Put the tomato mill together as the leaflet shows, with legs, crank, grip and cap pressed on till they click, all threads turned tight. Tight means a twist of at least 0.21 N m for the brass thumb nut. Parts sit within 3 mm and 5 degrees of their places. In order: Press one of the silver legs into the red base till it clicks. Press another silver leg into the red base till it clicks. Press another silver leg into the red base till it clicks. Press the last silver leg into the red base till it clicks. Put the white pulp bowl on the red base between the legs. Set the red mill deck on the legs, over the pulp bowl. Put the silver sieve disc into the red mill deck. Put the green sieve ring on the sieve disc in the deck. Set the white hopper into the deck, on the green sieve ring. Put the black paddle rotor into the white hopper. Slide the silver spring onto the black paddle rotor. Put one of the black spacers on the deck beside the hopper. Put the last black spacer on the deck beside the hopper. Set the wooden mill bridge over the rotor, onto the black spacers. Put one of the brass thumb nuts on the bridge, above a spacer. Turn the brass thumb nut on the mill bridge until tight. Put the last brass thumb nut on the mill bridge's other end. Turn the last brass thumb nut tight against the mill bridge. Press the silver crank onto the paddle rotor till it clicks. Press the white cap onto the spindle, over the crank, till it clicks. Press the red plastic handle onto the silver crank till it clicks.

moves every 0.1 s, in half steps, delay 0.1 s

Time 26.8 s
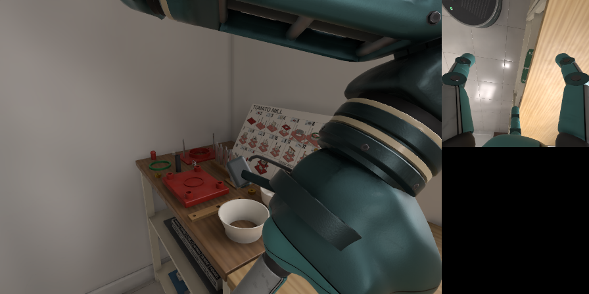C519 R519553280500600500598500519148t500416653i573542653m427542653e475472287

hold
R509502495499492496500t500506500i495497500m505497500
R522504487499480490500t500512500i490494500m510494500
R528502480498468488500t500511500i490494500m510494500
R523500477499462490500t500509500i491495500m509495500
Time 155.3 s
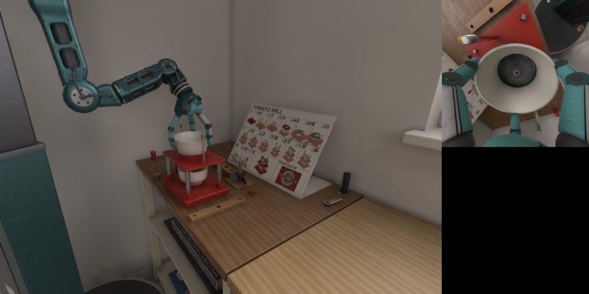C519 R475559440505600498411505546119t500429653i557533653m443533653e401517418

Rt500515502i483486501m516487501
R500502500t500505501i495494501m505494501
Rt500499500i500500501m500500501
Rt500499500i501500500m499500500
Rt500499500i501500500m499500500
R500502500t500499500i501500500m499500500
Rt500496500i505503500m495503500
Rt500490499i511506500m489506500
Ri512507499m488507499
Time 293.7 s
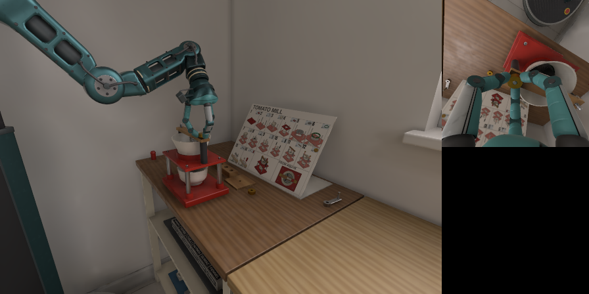C519 R486548423500600500455500589022t500481651i516509651m483510652e425509404

R502498500502490500500t500498500i501501500m498501500
R500500500502452500500t500498500i501501500m498501500
R500500500500408500500t500494500i505503500m495503500
R498500498498384500500t500493501i507504500m494503500
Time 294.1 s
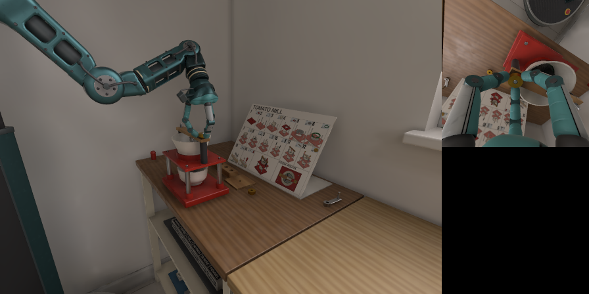C519 R486548423500600501436500576028t500478652i519511652m481511652e421512401

R498500498500380500500t500502501i499499501m502499501
R497500496500380500500t500504501i497498501
R499500496500388498500t500505500i496498500m504498500
R502500498502430498500t500505500i495497500m505497500
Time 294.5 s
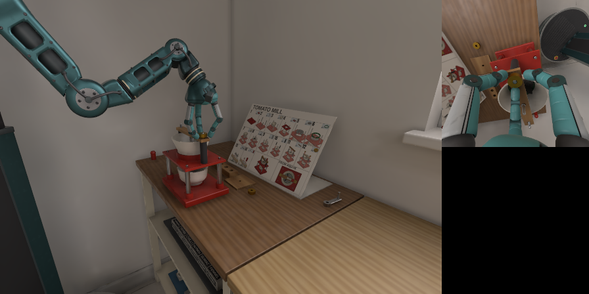C519 R486547422500600500400500500029t500477653i520512653m480511653e416518393

R502500500502474500500t500514494i483490491m518490491
Rt500526486i469482478m532481477
R498500500500510500500t500522488i474485482m528484480
R498500498500550500500t500517491i478488486m524486484
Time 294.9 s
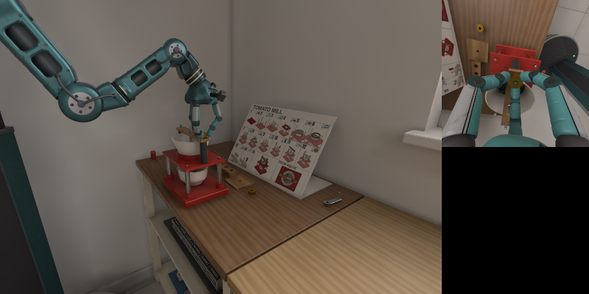C519 R486548423500600500402500479021t500481652i516509651m483510652e415518392

R498500498500592502500t500516492i480488487m522488486
R500498500500614502500t500515492i480489488m521488487
R500498502498620500500t500517491i478487486m523487485
R501500504498620500500t500519489i475486483m526485482
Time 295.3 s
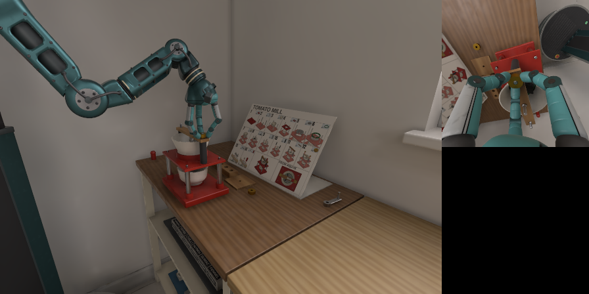C519 R486548422499600501406499534021t500481652i516509651m484509652e418516397

R502498502500612500500t500522487i473484480m528484479
R502498502500572498500i472484480m529484479
Rt500523487i470483478m530483477
R500498502500504500500t500521488i472484480m529484479
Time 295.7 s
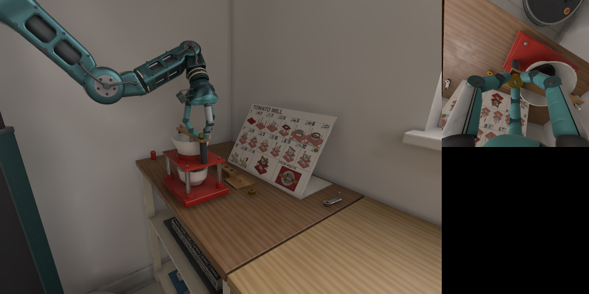C519 R486548422501600500455500589020t500482651i516509651m484509652e425509403

Rt500517491i477487485m523487485
Ri477487485
Ri477487485m524487484
hold
hold
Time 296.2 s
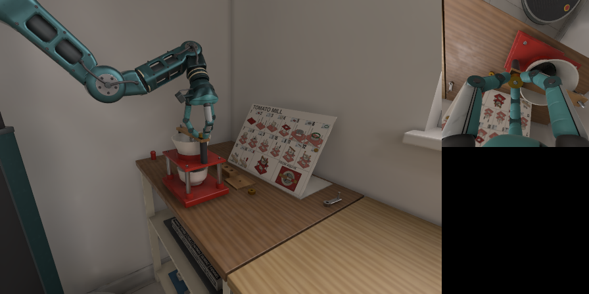C519 R486548423500600500456500590020t500482651i516509651m484509652e425509404

R498496502
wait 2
Rt500518491i476487484m525487484
hold
Rt500509496i487493493m513493493
Rt500500499i499500500m501500500
Rt500499500i501500500m499500500
R500498500500498500500t500499500i501501500m499501500
R500500500500472500500t500499499i501501499m499501499
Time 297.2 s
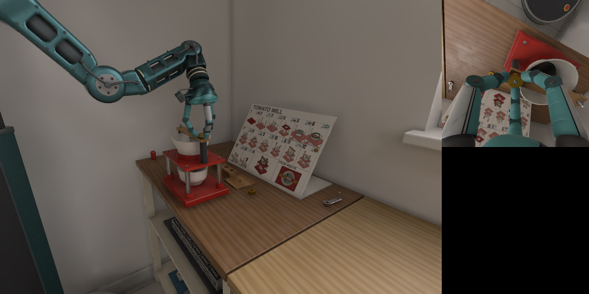C519 R486547423500600500455500589025t500479652i518510652m482510652e425509404

R500500500500428500500t500498499i502501499m498501499
R498500498500394500500t500493500i506504500m494504500
R497500496500382500500t500493501i508504501m494504501
R497500496500380500500t500502501i502501501m503499501
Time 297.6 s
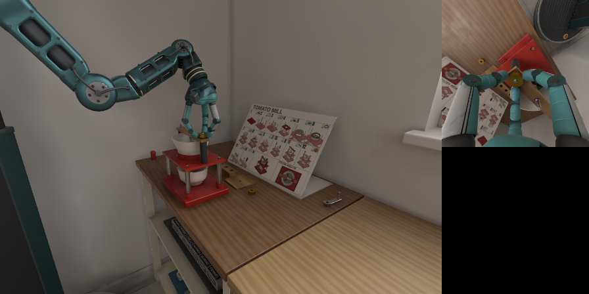C519 R486547423500600500414500552034t500475651i522513652m479512652e420513400

R499500496500380500500t500505501i501501501m503498501
R502500498500408498500t500504500m504497500
R502500500500454498500t500504500m504498500
Rt500504499i494496498m506496498
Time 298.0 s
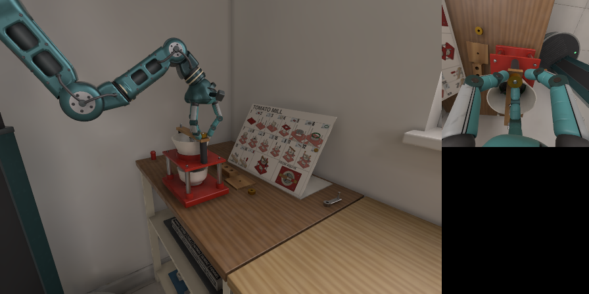C519 R486547423500600500402500481032t500478652i524514653m481511653e416518392

Rt500515493i479488490m520489489
R498502498500528500500t500525485i466480477m532481475
R498500498500572502500t500522488i475486484m528484480
R500500500502606502500m528484480
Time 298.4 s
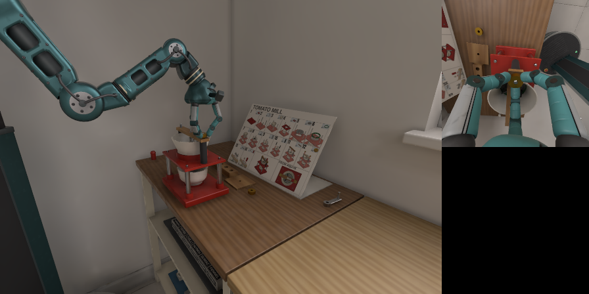C519 R486548423500600500400500493020t500482651i516510650m484509651e415518392

R500498502500618500500t500524486i473485482m531482476
R500498502498622500500t500527483i470482477m535479471
R501498504498622500500t500530481i466481473m538478466
R501498504498596500500t500516492i481489489m522487486
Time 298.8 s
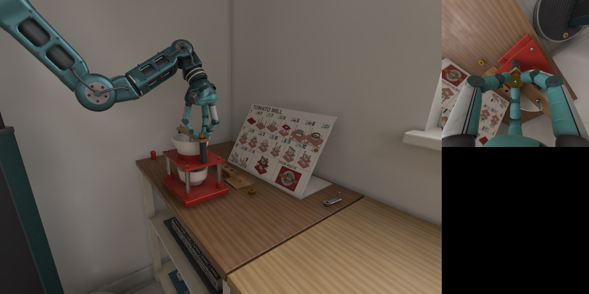C519 R486548422500600501437499578020t500483650i516509650m484509651e423511402

R500498502498548500500t500499500i500500501m500500501
R500498502500514500500i501500500m499500500
Rt500498500i501501500m499501500
R500500502500474500500i501501499m499501499
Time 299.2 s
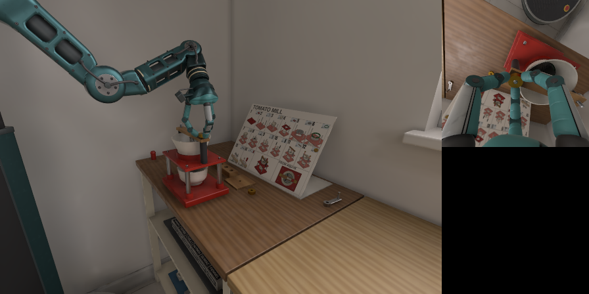C519 R486547423500600501455500589025t500480651i519511651m482510652e425509404

R500500500500428500500t500498499i502501499m498501499
R498500500500394500500t500494500i506503500m493504500
R498500498500382500500t500492501i507504502
R497500496500380500500t500503502i499499503m502499501
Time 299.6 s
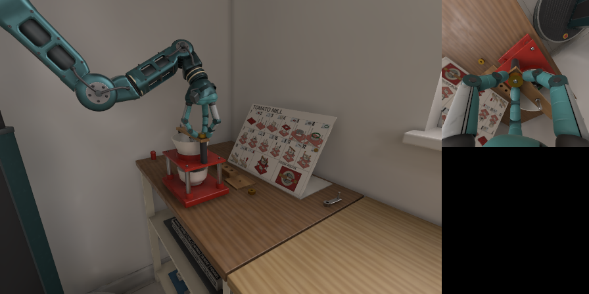C519 R486547423500600501414499551033t500475651i522513650m479512652e420513400

R499500496500380498500t500509502i493496502m508496501
R502500498500406498500t500510500i491495500m509495500
R502500498500456498500t500503498i495497498m505497498
Rt500513492i483490489m518489488
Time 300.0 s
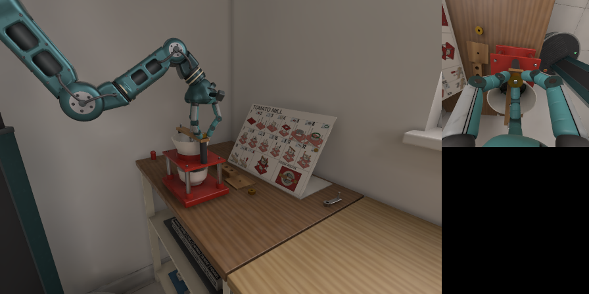C519 R486547423500600500402500479024t500481653i518510653m482510653e415518392

Rt500524485i470483477m532482475
R500500500500518500500t500522487i473484480m529483478
R500500500500546500500m528484480
R498500500502566500500
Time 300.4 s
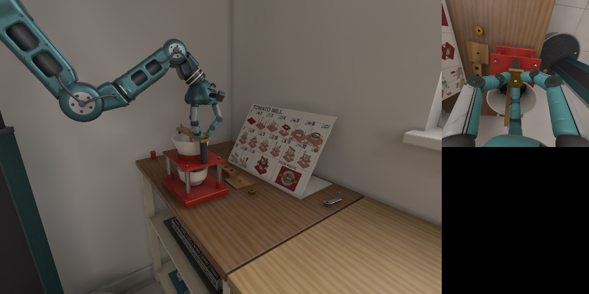C519 R486548423500600500400500494020t500483650i517510651m485509651e415518393

R498500500500574500500t500523486i469482476m530482476
R500500500500560500500t500526484i465480472m534481472
R500500500500532500500t500529481i462478467m536479468
R498498500i462478466
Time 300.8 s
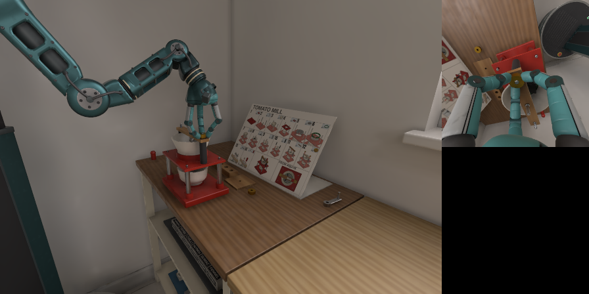C519 R486548423501600500405500533019t500484650i518510651m486508650e417516396

Rt500528481
hold
R498498500500516500500
R498498500500544500500
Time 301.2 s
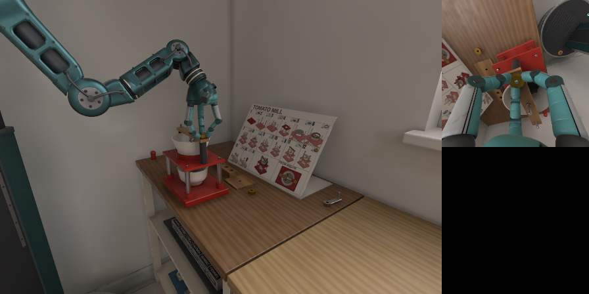C519 R486548423500600500407500537019t500484650i518510651m486508650e418516397

R498498500500564500500
R498498500500570500500
R498498502500572500500
R496498503500574500500t500527482i462478467m535481469
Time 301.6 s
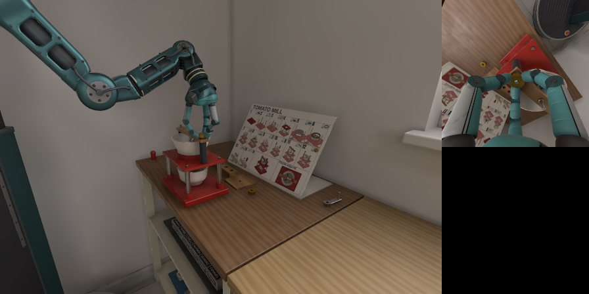C519 R486548422500600500429500570019t500484649i518510651m486508650e421513400

R496498503500558500500
R496498503500530500500i461477466m535482469
R496498503500512500500m535482470
Rm535482470
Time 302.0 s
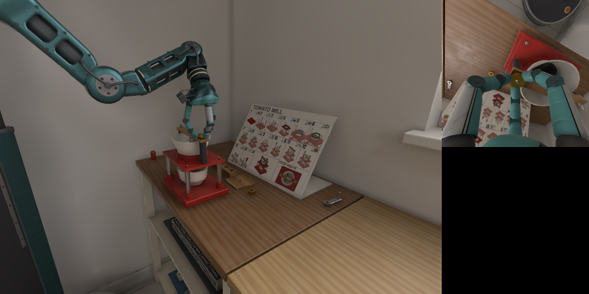C519 R487548422500600500454500589019t500484649i519511651m486508650e425509403

Rm535482470
Rt500514492i477486486m520490487
Rt500501500i499500500m501500500
Rt500499500i500500501m499500500
Rt500499500i501500500m499501500
Rt500499499i500500499m498501500
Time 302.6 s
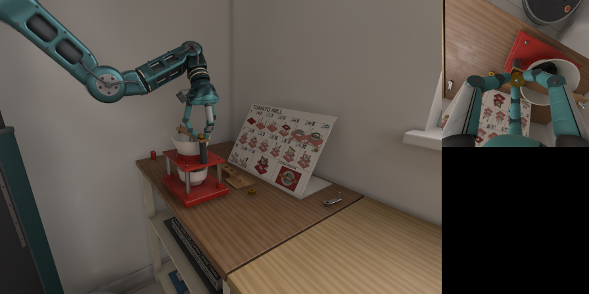C519 R487548423500600500455500589024t500481651i521512652m485509650e425509404

Rt500499499i501501499m498501500
Rt500492500i506504500m491505501
Rt500489501m491505501
Rt500490502i504502501m492505502
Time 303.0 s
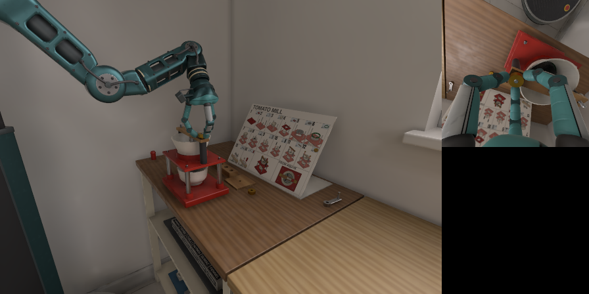C519 R486548423500600500456500590030t500478650i523513652m482510651e425509404

Rt500495501m495503501
R500500500t500499501
hold
hold
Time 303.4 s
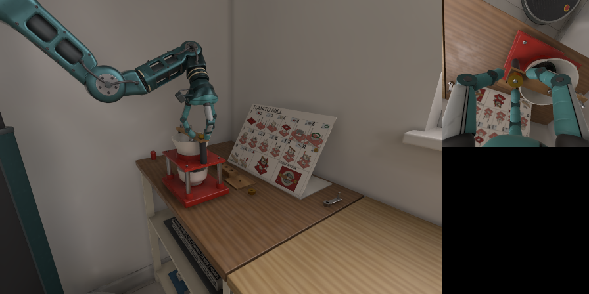C519 R486548423500600500456500590045t500469652i527516652m473515652e425509404

hold
R500496500500500498500
R498490500497500494500
R498482500492500489500
R498472500490500483500
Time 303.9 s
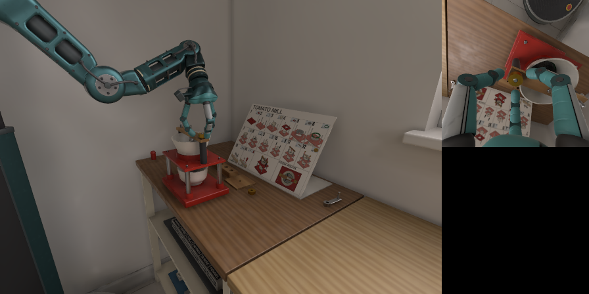C519 R486546423503600498456503590045t500469652i527516652m473515652e425509404

R498470500490500483500
R498478500490500487500
R500486500493494493500
R504488499496486501500
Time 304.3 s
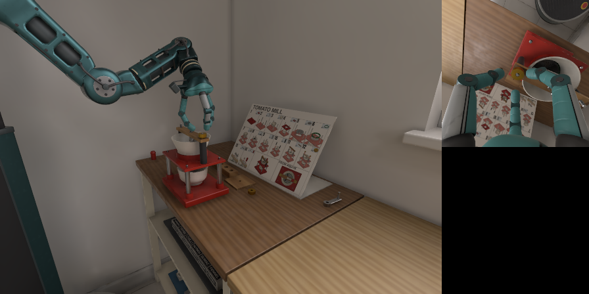C519 R486541423514599491456514589045t500469652i527516652m473515652e422510406

R508486497499476504500
R510482497499468506500
R508484497499466506500
R508486499499470506500
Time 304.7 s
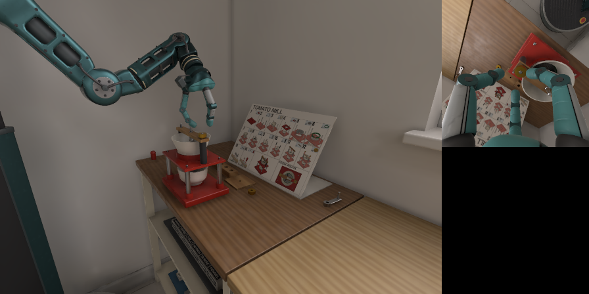C519 R488538422512599493437513577045t500469652i527516652m473515652e422511405

R506490497499480504500
R504494499500490500500
hold
R498500500500500500500
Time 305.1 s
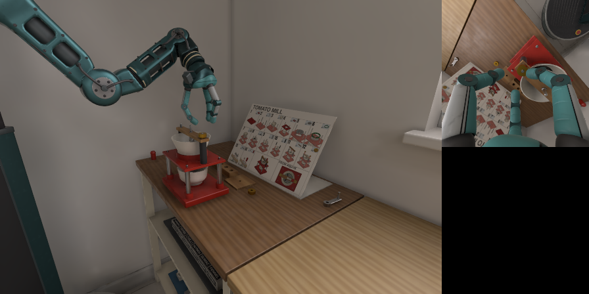C519 R488536422511599493430513570045t500469652i527516652m473515652e422511404

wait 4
R500502498
hold
hold
hold
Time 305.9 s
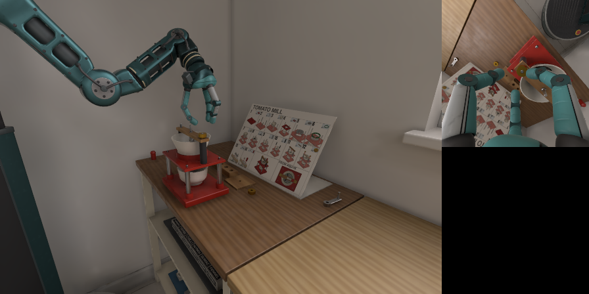C519 R488536422511599493430513570045t500469652i527516652m473515652e422511404

B501500497
B503500488
B507500475
R504500497 B510500461
B514499449
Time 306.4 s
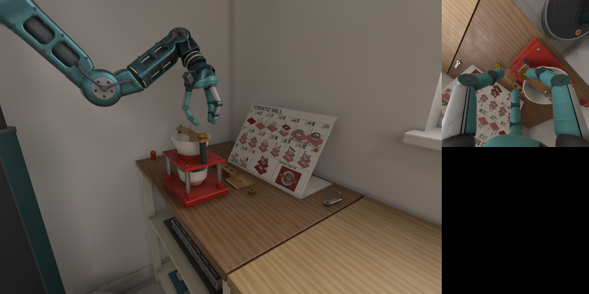C519 R492536416511599492434513574045t500469652i527516652m473515652e426511399

R503502495 B516499440
R501502496 B519499433
B520499427
R500498498 B521499423
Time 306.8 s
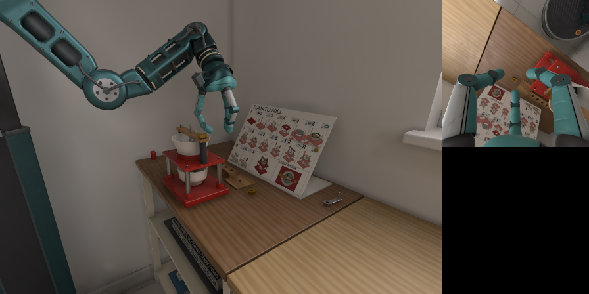C519 R502537392509599491446513583045t500469652i527516652m473515652e433511388

B521498422
B521498424
B520499428
B518499436
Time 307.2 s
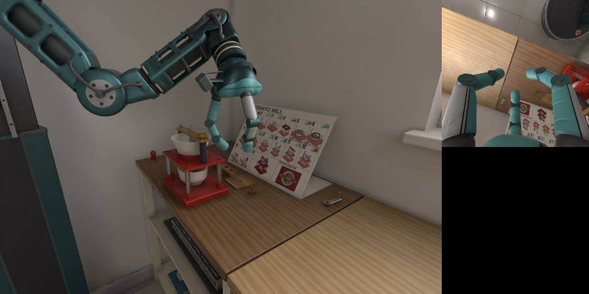C519 R510536356507599489466513593045t500469652i527516652m473515652e442511368

B515499443
B513499452
B509499465
R499500504 B506499478
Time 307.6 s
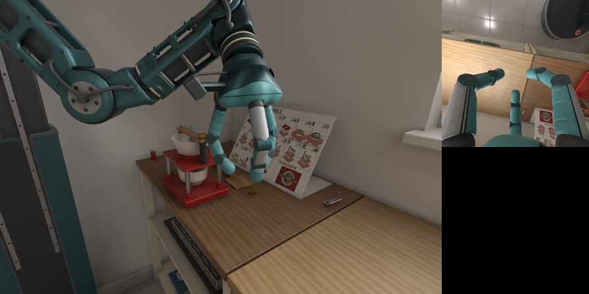C519 R510536326505599488484512598045t500469652i527516652m473515652e446511350

B503500492
B508500501
R501500504 B519500508
B534500513
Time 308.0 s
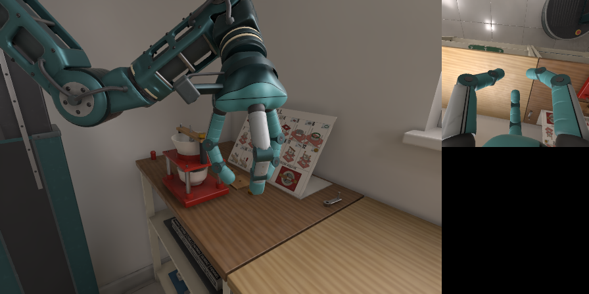C519 R511536322505599488487513598045t500469652i527516652m473515652e448511346

R507504491 B546500518
B555501520
B560501522
B563501522
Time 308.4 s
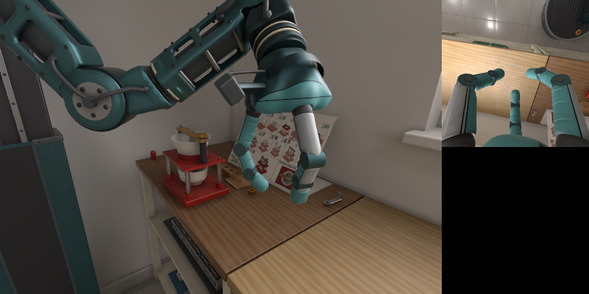C519 R526536313505599488482513597045t500469652i527516652m473515652e463511333

R499498504 B561501521
B557501520
B548501516
B537500512
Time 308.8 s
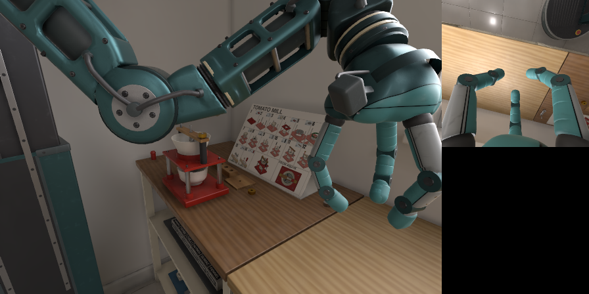C519 R546536302506599489476513596045t500469652i527516652m473515652e481511320

B523500508
B510500505
B502500506
B500500511
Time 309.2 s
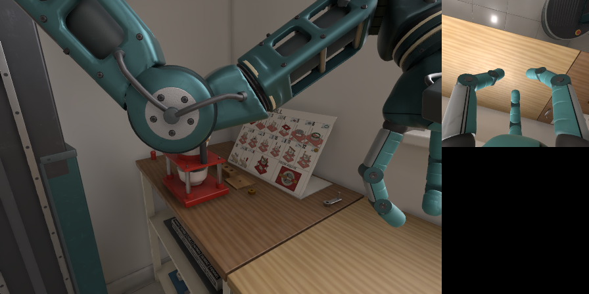C519 R553537299506599489473512596045t500469652i527516652m473515652e486511317

B502500521
B503500531
R506504497 B504500541
B505500550
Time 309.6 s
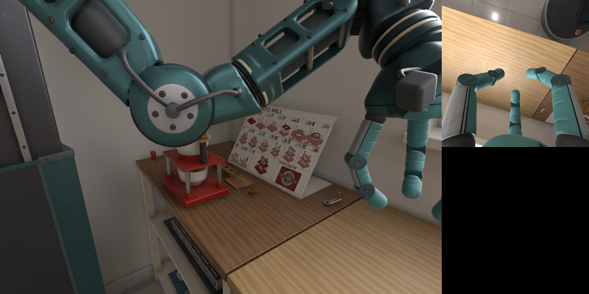C519 R555536309507599489467513593045t500469652i527516652m473515652e487511322

B507500558
R499498504 B507500564
B507500570
B507501575
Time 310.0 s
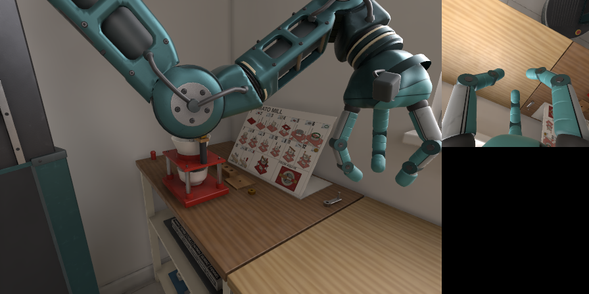C519 R557536332509599490451513586045t500469652i527516652m473515652e489511333

R500500500 B508501579
B509501582
B509501583
B508501584
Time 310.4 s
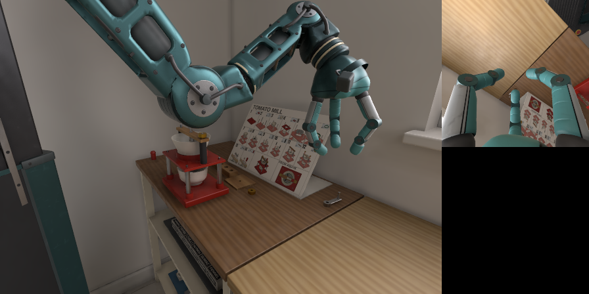C519 R555536362511599493432513572045t500469652i527516652m473515652e488511347

B508501583
B508501582
B508501578
B508501573
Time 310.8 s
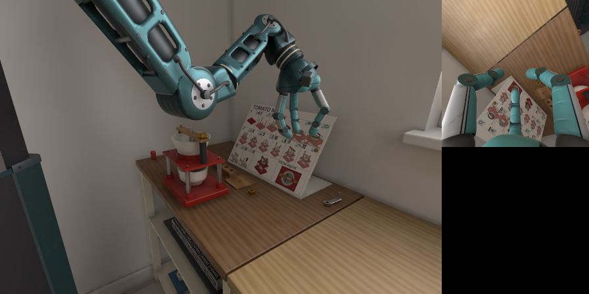C519 R546536388512599495418513556045t500469652i527516652m473515652e484511357

B507501568
B506500562
B506500555
R500500498 B505500546
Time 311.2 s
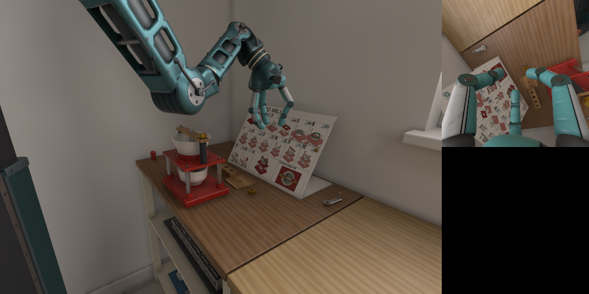C519 R532536413513599498408513536045t500469652i527516652m473515652e477511370

B504500539
B503500529
B502500520
R502500498 B501500510
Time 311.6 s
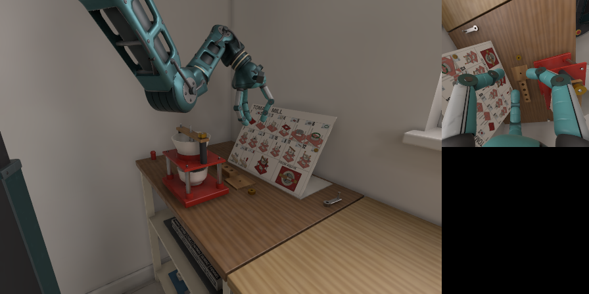C519 R524536422513599499405513527045t500469652i527516652m473515652e474511374

hold
hold
R500502500 B500500500
R500510500500494500500
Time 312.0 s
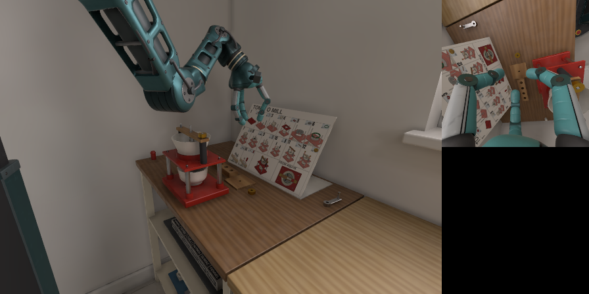C519 R522537424513599500404513525045t500469652i527516652m473515652e474511374

R502522502498488502500
R505540503496478503500
R507558505497470505500
R507566505497466505500
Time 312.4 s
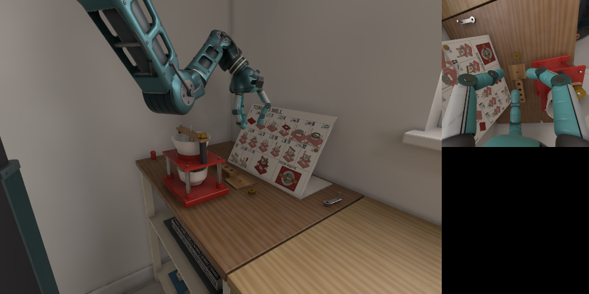C519 R523543424512599499402512513045t500469652i527516652m473515652e473513371

R505568503499464504500
R505568505499464504500
R507568505499464504500
R507568505499464504500
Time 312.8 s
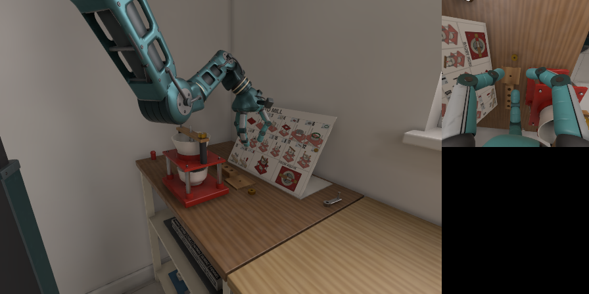C519 R524558426508600499401508487045t500469652i527516652m473515652e473516366

R507568505499464504500
R507566505499464504500
R505566505501464504500
R505568505501464504500
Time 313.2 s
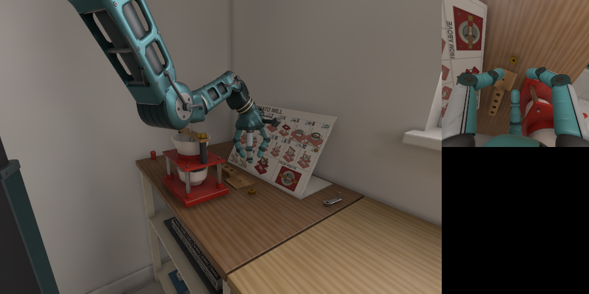C519 R525572427504600499408504461045t500469652i527516652m473515652e474518363

R507568505501464504500
R507564505501464504500
R507562505501466504500
R505550503501478504500
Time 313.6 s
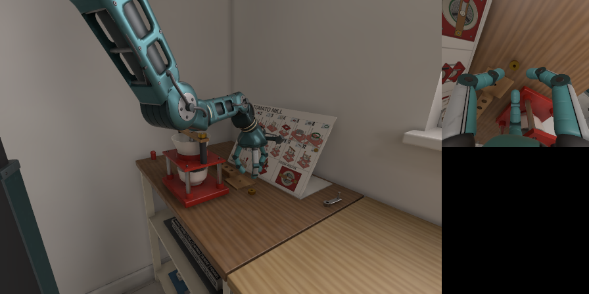C519 R526587428501600499422501438045t500469652i527516652m473515652e477517363

R502532502502490502500
R500516500502496500500
hold
hold
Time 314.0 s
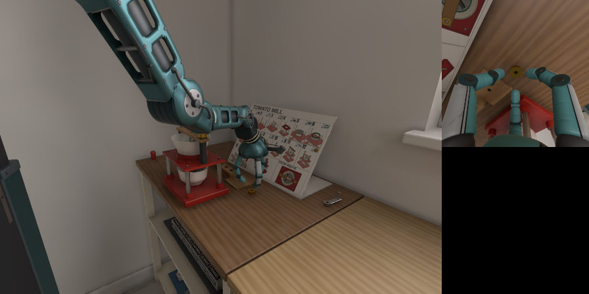C519 R527593428500600500427500432045t500469652i527516652m473515652e478516364

hold
hold
R500508500
R500518500
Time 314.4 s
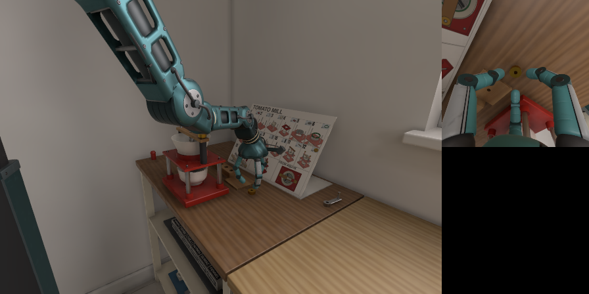C519 R527593428500600500427500432045t500469652i527516652m473515652e478516364

R502532500
R502540500t500502500i498499500m502499500
R502536500t500508500i493496500m507496500
R500524500t500512500i490494500m510494500
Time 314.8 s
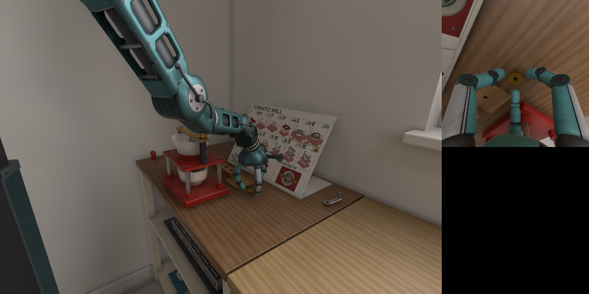C519 R527601428500600500427500432041t500472652i525514653m475514652e481513367

R500512500t500512500i489494500m510494500
Rt500506500i495497500m505497500
R498500500t500504498i493496497m506496497
Rt500510494i486492491m514492491
